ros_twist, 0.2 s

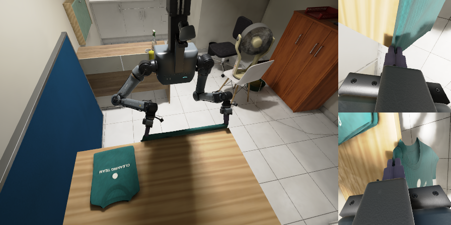R 447 -303 836, 51 -31 -80, -85 -1 -53, 4. L 444 325 835, 53 0 -85, -85 -1 -53, 4. Base. Camera 1142 -273 1838, -65 13 -75, 18 98 1

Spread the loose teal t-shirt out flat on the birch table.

right_twist: {linear: {x: 0.087, y: -0.008, z: 0.003}, angular: {x: 0.00, y: 0.10, z: 0.01}}
right_gripper: {position: 0.000}
left_twist: {linear: {x: 0.089, y: 0.004, z: 0.003}, angular: {x: 0.02, y: 0.10, z: 0.00}}
left_gripper: {position: 0.002}
cmd_vel: {linear: {x: 0.000, y: 0.000}, angular: {z: 0.00}}
